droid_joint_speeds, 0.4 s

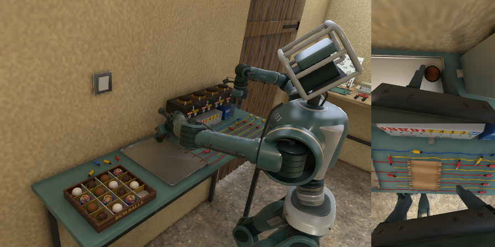R joints 96 72 -79 123 -80 103 -128, 357 -302 177, 0 -1 -100, 0 -100 1, 110. L joints 86 4 -106 62 63 -40 -130, 652 -66 38, 59 -31 -74, -45 -89 1, 40. Torso joints 377. Base. Camera 51 992 731, 36 -82 -45, -89 -45 10

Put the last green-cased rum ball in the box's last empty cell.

[0.00, 0.00, 0.00, 0.00, 0.00, 0.00, 0.00, 0.00, 0.19, 0.19, 0.06, 0.34, -0.01, -0.21, 0.17, 0.65, 0.000, 0.000, 0.000, 0.000]
